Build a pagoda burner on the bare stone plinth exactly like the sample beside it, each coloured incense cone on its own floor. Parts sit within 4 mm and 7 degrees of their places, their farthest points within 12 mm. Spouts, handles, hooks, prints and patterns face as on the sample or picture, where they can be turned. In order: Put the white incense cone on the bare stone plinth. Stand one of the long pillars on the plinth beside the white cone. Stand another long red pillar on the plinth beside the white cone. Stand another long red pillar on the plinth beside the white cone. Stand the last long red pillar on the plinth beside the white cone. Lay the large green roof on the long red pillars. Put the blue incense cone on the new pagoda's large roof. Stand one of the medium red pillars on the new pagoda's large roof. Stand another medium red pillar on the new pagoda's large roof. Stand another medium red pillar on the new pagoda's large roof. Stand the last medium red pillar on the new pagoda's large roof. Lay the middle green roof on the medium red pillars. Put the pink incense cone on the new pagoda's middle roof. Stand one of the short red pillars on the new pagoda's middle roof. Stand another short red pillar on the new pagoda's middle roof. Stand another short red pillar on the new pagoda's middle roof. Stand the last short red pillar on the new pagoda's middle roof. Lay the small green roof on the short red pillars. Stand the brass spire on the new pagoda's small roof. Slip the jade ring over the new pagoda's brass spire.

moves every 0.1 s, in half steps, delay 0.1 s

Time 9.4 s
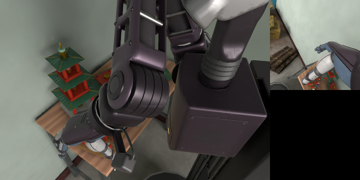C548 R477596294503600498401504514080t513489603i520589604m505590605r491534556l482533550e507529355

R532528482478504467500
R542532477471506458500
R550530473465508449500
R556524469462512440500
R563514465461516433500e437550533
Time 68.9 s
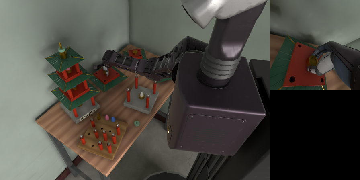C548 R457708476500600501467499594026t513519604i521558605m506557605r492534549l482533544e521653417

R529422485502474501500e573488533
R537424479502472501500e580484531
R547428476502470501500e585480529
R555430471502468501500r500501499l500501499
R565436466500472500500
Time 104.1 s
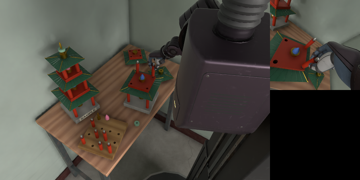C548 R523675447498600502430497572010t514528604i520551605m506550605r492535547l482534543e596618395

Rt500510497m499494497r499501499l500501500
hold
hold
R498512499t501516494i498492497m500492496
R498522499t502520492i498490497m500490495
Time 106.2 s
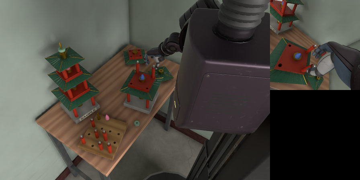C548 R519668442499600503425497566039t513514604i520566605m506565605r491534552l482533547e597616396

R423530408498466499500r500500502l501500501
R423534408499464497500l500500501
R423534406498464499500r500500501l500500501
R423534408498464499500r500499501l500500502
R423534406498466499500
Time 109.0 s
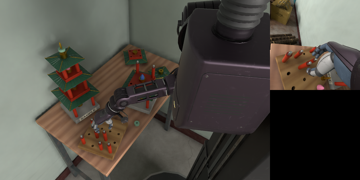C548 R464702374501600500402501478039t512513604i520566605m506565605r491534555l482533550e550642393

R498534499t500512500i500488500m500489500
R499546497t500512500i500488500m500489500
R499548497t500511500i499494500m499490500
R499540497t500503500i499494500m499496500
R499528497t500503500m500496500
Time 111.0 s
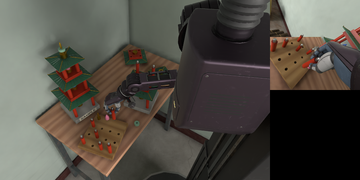C548 R475692394499600499400499505010t513528604i520551605m506551605r492534548l482534544e563638396

R549444594502534501500
R545440593502534501500
R543436594502534501500m499494497r500501499l500501499
R541436591500534500500e531476513
R536440588500534500500e525478513
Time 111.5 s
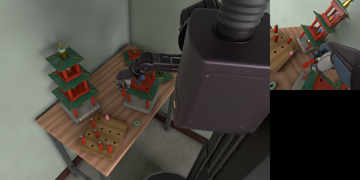C548 R487678417498600500406498534010t513528604i520551605m505551605r492535547l481535543e576631401

R534452582502530501500e518480515
R529468574502526501500
R518496549500518500500
R509516527500512500500
R502522507
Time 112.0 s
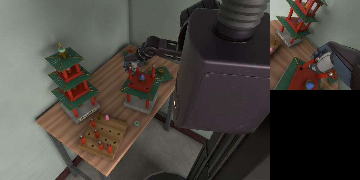C548 R494671435497600500415497553010t513528604i520551605m505551605r492536547l481536542e580626404

R498514499
R497506497
R499502497
hold
hold
R499502497
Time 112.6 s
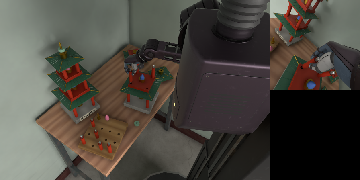C548 R494673435497600501416497554010t513528604i520551605m505551605r492536547l481536542e579627403

R501506496
R501512496
R499514497
hold
hold
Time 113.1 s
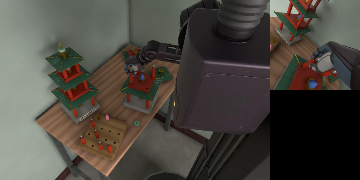C548 R494675435497600501416497554010t513528604i520551605m505551605r492536547l481536542e579628402

hold
R501512498t500515495i499492497m500492497
R499522497t501519493i499490496m500490496
R499528497
R499528497t501519493
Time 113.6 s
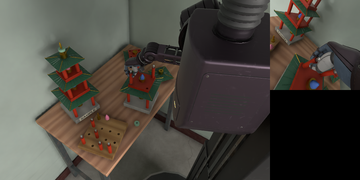C548 R494678435497600501416497554008t512529604i520549605m505551605r492536547l481536542e579628402

Rm500490495r500501500
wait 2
R499506497t501510497i499496499m499495498
R499502497t500501500i499500500m499500500r500499500
R499496497t500498500i500502500m500502500
R498488499t500496500i500504500m500504500
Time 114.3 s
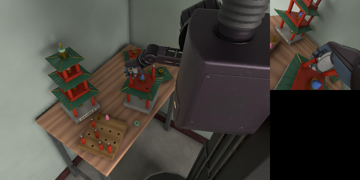C548 R494679435497600501416497554009t512528604i521549605m505551604r492536547l481536542e579629401

R498470499t500489500i501511500m501510500r500500501l500500501
R498454495t501485500i500514500m500512501r500499505l501498503
R494446481500494500500t501490500r500499504l501498505
R486448463500488500500i499505500l500499503
R476472436500480500500r500498503l500498503
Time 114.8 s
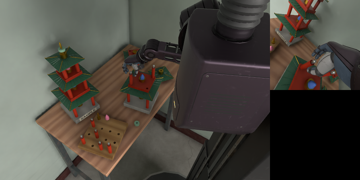C548 R494672434497600501415497553037t513514604i521564605m505564605r492535550l482534545e580627403

R470502413499474497500l500499502
R465524396499470497500l501499502
R463536389499466497500r500500502
R466542388500466500500l500500501
R468546389500466500500
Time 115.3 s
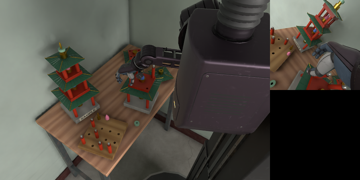C548 R488672414498600500406498534039t513513604i520565605m505565605r492533554l482532549e577630401

R469550387498466499500r500501501l500500501
R468550389499466497500
R466546388499466497500
R463542389500466500500
R461540390500466500500
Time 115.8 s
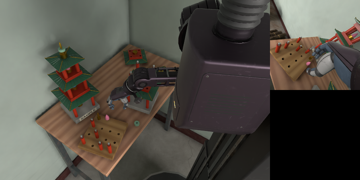C548 R480684387499600500400499506039t513513604i520565605m505565605r492534555l482532550e570637393

R460542392498466499500
R463544402499470497500
R468548416499472497500
R479550441500478500500
R488546468500484500500
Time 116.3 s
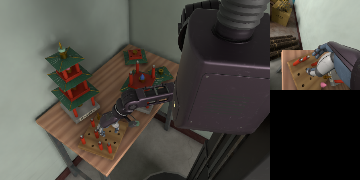C548 R472694362501600500402501479039t513513604i520565605m505565605r492534555l482532550e557643386

R496534488
R498520495
hold
hold
hold
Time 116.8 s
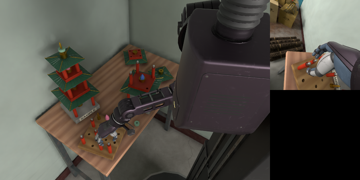C548 R470702358501600500404501472039t513513604i520565605m505565605r492534555l482532550e554644385

hold
R502518501t500512500i500489500m500488500
R503534499499500502500
R503548499t500511500i500489500m500487499
R501548498t500503500i500496500m500494499
R500540500t500502500i500496500m500497500
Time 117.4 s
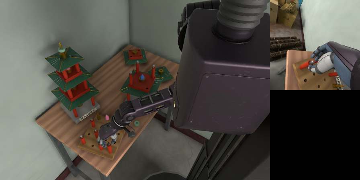C548 R471707358500600499404500472017t513524604i520554605m505553605r492534555l482532550e553644385

R499528497t500502500m500501500
R499514497t500504500
Rt500502500i499500500m500499500
Rt500506498i499498499m500496499r500500499l500501499
Rt500506498i499497499m500495499r500500497l501500498
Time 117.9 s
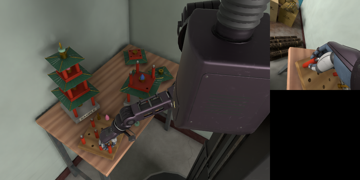C548 R470713358500600499404500472012t513526605i520551605m505552605r492534555l482532550e552645384

R501496498t500507498i499495499m500495499l501500498
R501488498l501500498
R500470500500502500500t500507498m500495498r500500498l500500498
R502454505500504500500r500500498l500500498
R516440525502512501500t500508498i500497499m500496498r500500498l500500498
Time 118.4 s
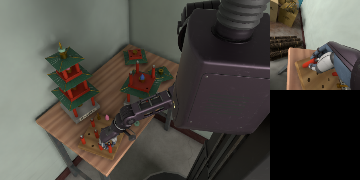C548 R471711358500600499404500473011t513527604i519550605m505550605r492533552l483533547e553644384

R532436548502520501500r499500498l500500498
R547436570500526500500
R554438581500528500500t500510497i499496499m500495498r500501498l500501498
R558444587500530500500t500511497
R559446589502530501500i499495498m499494497
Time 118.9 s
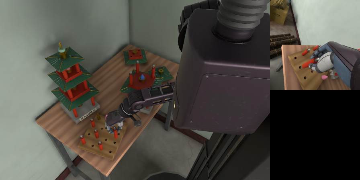C548 R479696371499600499401499488010t513527604i520550605m506550605r492533549l482533544e566640388

R559448589502530501500r500501499l500501499
R559446591502530501500
R559448591500530500500
R559448589500530500500
R561448590502530501500r499501499l500501500
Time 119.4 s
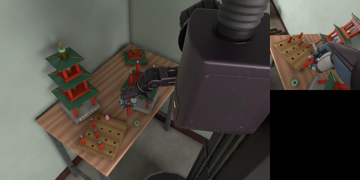C548 R493683393498600500401498514010t513527604i520549605m505550605r492535548l482535543e583629395

R561448590502530501500
R559450591502530501500
R555454588500528500500
R552468580502526501500
R545484569502522501500
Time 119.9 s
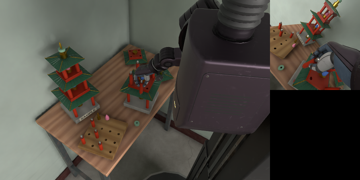C548 R508671416498600500407498538010t513527604i520549605m505550605r491536547l482535543e596615399

R530508547502518501500
R515524524500512500500
R504526508
R500516500
hold
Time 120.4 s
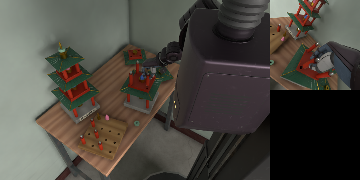C548 R515672427497600501413497549010t513527604i520549605m505550605r491536547l482535543e599612398

R497502497
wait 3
R498498499
hold
R496500499499500497500
R494504498497500497500
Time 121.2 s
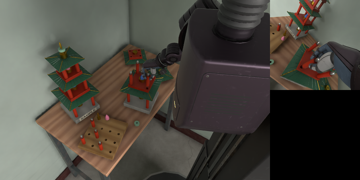C548 R515673427497600501413497549010t513527604i520549605m505550605r491536547l482535543e599613398

R494510498497500497500
R494514498
hold
hold
R499502497t500511496i500497499
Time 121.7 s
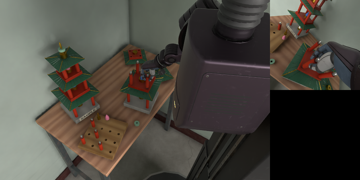C548 R514675427499600499413499549010t513527604i520549605m505550605r491536547l482535543e597614399

hold
hold
R498512499t501516494i499493498m500491496
R498522499t501519492i498492497m500489495
R499528497t501520493i498491497
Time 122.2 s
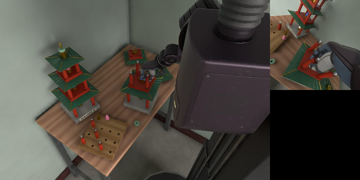C548 R514676427499600499413499549009t513528604i520549605m505550605r491536547l482535543e597614399

R501528498t501519493
R499522497
hold
Rt501518493i498493497
hold
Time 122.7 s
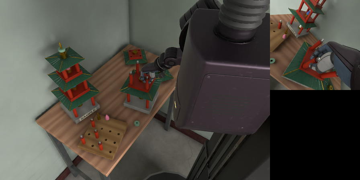C548 R514679427498600500413499549008t513528604i520549605m505550605r491536547l482535543e596616398

Rt501517494i498494498
R500510500t501518493i499493498
R503510499t502519493
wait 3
Rt501517493
hold
hold
R501506498t500509498i499497499m500495498
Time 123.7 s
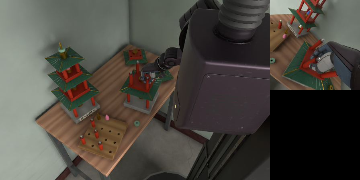C548 R514679427498600499413499549008t513528603i521549605m505550605r491536547l482535543e597615398

R501500498t500500501i500500501m500499500
R500496500t500498500i500502500m500502500
R498488499t500496500i500504500m500504500
R498472499t500490500i501512499m500511500r500500501l500500501
R496452499t500478500i500523499m500521500r501497503l501498504
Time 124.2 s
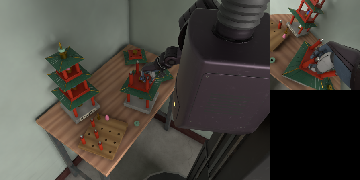C548 R515678427499600499413500549015t513524604i521552605m505553605r491536547l482535543e597615398

R494438506500506500500t500483500i499519500r500498505l500499503
R485434518500512500500i499511500r500499503l501498504
R469452540501520498500i499502500m500503500r500500502l500500503
R452474561503524499500r500500502l500500501
R435498574503528499500l500500501
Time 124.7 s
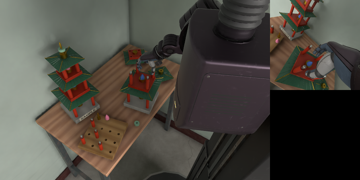C548 R511665432499600499418500557054t513506604i520573605m505573605r492534552l482534548e597613402

R424512575503530499500r500500502l500500501
R417522572501530498500r500500502
R417526570501528498500
R426524571500526500500r500500502
R440518567500524500500
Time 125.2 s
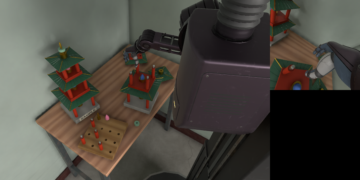C548 R493669450500600500434500575054t513506604i520572605m505572605r492533555l482534549e575624411

R456514558500520500500
R469512544500514500500l501499501
R482508526501508498500
R491504512502504501500
R497502503502502501500
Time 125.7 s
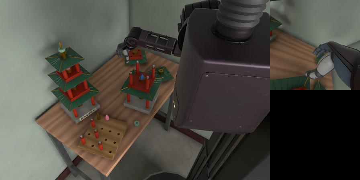C548 R484672462501600499444501583054t513506604i520572605m505572605r492533556l482533550e560628416

hold
hold
hold
B499496500
B499488501
B498478502
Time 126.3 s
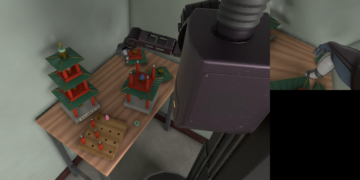C548 R484673463500600500445500583054t513506604i520572605m505572605r492533556l482533550e559628416

B497470503
B496463504
B495456505
B494451505
B494447505
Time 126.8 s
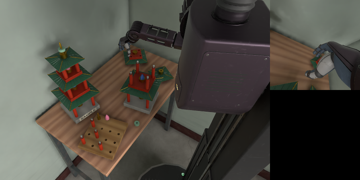C548 R486673478500600500444500583054t513506604i520572605m505572605r492533556l482533550e562628432

B494445505
B494443505
B494444506
B494445506
B495449505
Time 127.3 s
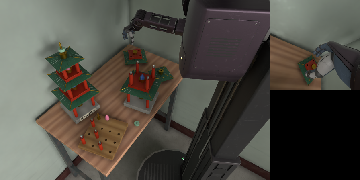C548 R491673505500600500442500582054t513506604i520572605m505572605r492533556l482533550e567628461

B495453504
B496459504
B496466504
B497473503
B498481502
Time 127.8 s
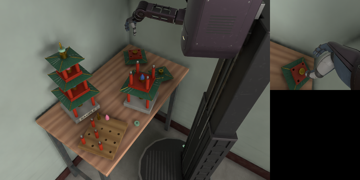C548 R493673527500600500441501581054t513506604i520572605m505572605r492533556l482533550e571628484

B499490501
hold
hold
hold
hold
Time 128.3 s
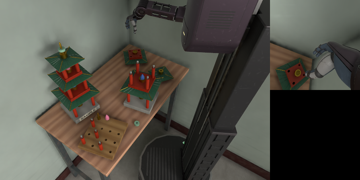C548 R494673531500600500440500580054t513506604i520572605m505572605r492533556l482533550e571628489

hold
R500504500500502500500
R501510498500506500500
R503522499500514500500
R506536502500522500500
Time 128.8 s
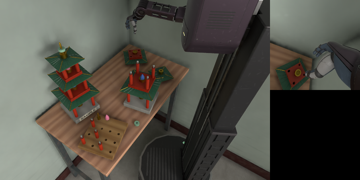C548 R494674532500600500442501581054t513506604i520572605m505572605r492533556l482533550e571629488

R509552505500532500500
R510562508500538500500
R511566510502542501500
R511568510503542499500
R512570509501542498500
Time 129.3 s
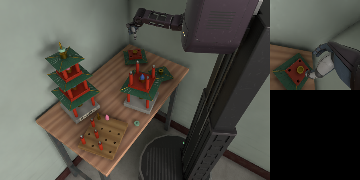C548 R496686534500600499465501594054t513506604i520572605m505572605r492533556l482533550e565635481

R512570509500544500500
R510570508502544501500
R508566507502540501500
R505560504502534501500
R504550501500528500500
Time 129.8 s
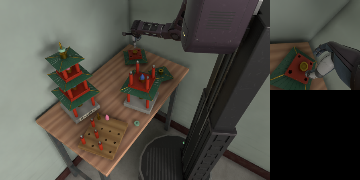C548 R499703536500600500500500600054t513506604i520572605m505572605r492533556l482533550e552639474

R503534499501516498500
R501520498
R501510496
R501502498
hold
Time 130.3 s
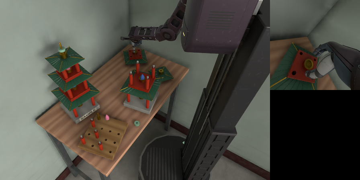C548 R499712537500600500513500599054t513506604i520572605m505572605r492533556l482533550e544638473

hold
hold
R501512496t500513500i500487500m500488500
R499526496
R499532496501500503500t500513500i500488500m500488500
R499528497t500510500i500495500m500495500
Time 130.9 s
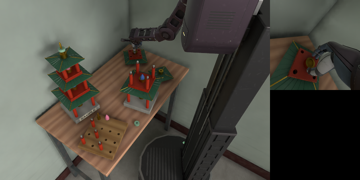C548 R499715536500600500513500599032t513516604i520561605m505562605r492533556l482533550e542638474

R501520498t500502500i500496500m500495500
R501512498t500503499i499497499m500497499r500500499
Rt502515496i499492498m500492497r500500498l500500498
Rt503526491i498487496m500488494r500500497
Rt503528490i498487496m500487495
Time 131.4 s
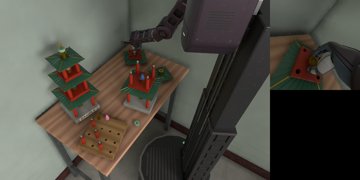C548 R499718537499600500513500599027t512519604i520558605m505559605r492533555l482533549e538637475

Rt503529490i498485496m499486495r500500497l501500498
Rt503528490
Rr500500498l501500498
R501496498t504528490r500500498l500500498
R501492498
R501482498500498500500r500500498l500500498
R501470498500496500500
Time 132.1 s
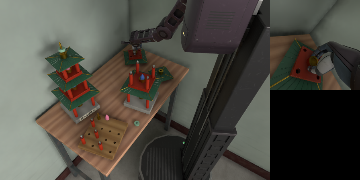C548 R499718536499600500513500599026t513519604i521558605m504558605r492533550l482533545e539637474

R501458496500490500500
R501450496500486500500r500501499l500501499
R504442495500480500500
R506438494502478501500e561502507
R509434493502478501500e564498510
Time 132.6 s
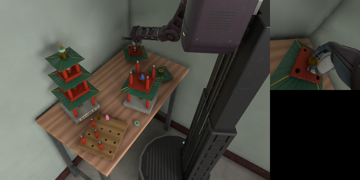C548 R499709536499600500504500600026t513519604i520558605m504558605r492534548l482534543e549639473

R512430491502476501500t502528490m501487495r499501499l500501500
R517426489502474501500
R519424488502472501500
R524418485502470501500
R530412483500468500500
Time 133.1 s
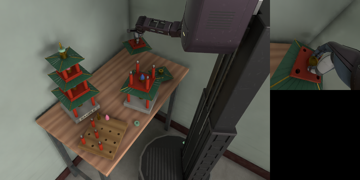C548 R503692534499600502483498598026t513519604i521558605m506558605r491535548l482535543e565638475

R536408477500466500500
R539406474500464500500e586450533
R530400468498462499500
R519396466499462497500
R504396465499464497500e545436546
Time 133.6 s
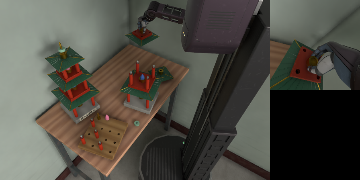C548 R511670529499600501455498589026t512519604i521558605m506558605r491535548l482535543e586628482

R496408469499466497500e535426555
R492424474498472499500e525434549
R492442480498480499500e517444540
R494466487500490500500e509460527
R496482492500494500500t504529489r500501499e506470519
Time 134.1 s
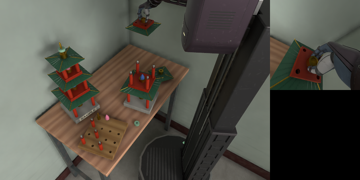C548 R512650522500600500433500575026t512519604i521558605m506558605r491535548l482535543e594613492

R498492495e505484510
hold
hold
hold
hold
